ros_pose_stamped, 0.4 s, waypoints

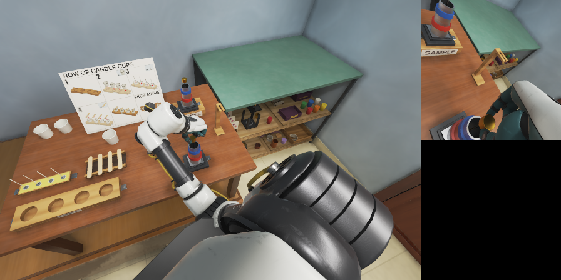R 402 -315 179, 0 0 -100, 13 -99 0, 10, tips 14 29 124, 15 63 125, 7 45 62, -10 43 56, -22 42 51. Base. Head -45 52. Camera 45 -57 721, 44 -43 -79, -70 -71 0
pose: {position: {x: 0.4022, y: -0.3151, z: 0.1786}, orientation: {x: -0.998, y: -0.067, z: -0.002, w: 0.002}}
gripper: {position: 0.0102}
thumb: {thumb_x: 0.0144, thumb_y: 0.0290, thumb_z: 0.1239}
index: {index_x: 0.0152, index_y: 0.0632, index_z: 0.1250}
middle: {middle_x: 0.0067, middle_y: 0.0452, middle_z: 0.0625}
ring: {ring_x: -0.0101, ring_y: 0.0430, ring_z: 0.0559}
little: {little_x: -0.0220, little_y: 0.0418, little_z: 0.0507}
base: {forward: 0.0000, left: 0.0000, turn_left: 0.000}
head: {pan: -0.780, tilt: 0.904}

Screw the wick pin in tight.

pose: {position: {x: 0.4023, y: -0.3138, z: 0.1794}, orientation: {x: -0.985, y: -0.175, z: 0.000, w: 0.002}}
gripper: {position: 0.0115}
thumb: {thumb_x: 0.0145, thumb_y: 0.0269, thumb_z: 0.1240}
index: {index_x: 0.0152, index_y: 0.0653, index_z: 0.1251}
middle: {middle_x: 0.0066, middle_y: 0.0450, middle_z: 0.0632}
ring: {ring_x: -0.0107, ring_y: 0.0426, ring_z: 0.0555}
little: {little_x: -0.0216, little_y: 0.0418, little_z: 0.0507}
base: {forward: 0.0001, left: 0.0000, turn_left: 0.000}
